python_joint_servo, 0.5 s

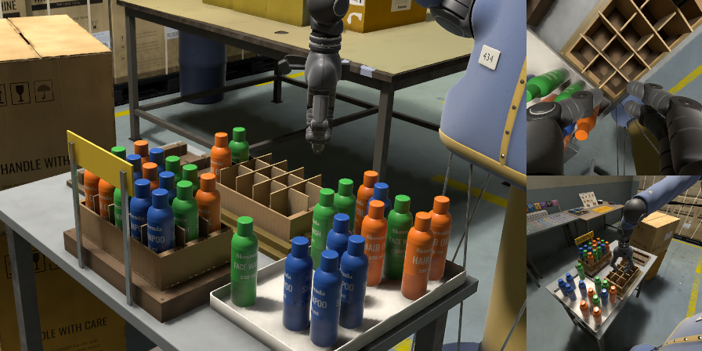R joints 128 26 -115 128 -65 22 -48, 573 -57 206, 0 -1 -100, -54 -84 1, 30, tips 0 -27 176, 15 26 178, -15 26 178. Torso joints 606. Base. Camera 1288 1064 706, -43 -81 -40, -89 46 3
arm.servo_j([2.229, 0.456, -2.000, 2.229, -1.133, 0.391, -0.841])
arm.gripper.move(0.030)
arm.move_thumb(0.000, -0.027, 0.176)
arm.move_index(0.015, 0.026, 0.178)
arm.move_middle(-0.015, 0.026, 0.178)
torso.move(0.606)
base.move(0.000, 0.000, 0.000)

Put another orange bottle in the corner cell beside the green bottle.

arm.servo_j([2.190, 0.298, -1.892, 2.234, -1.111, 0.389, -0.347])
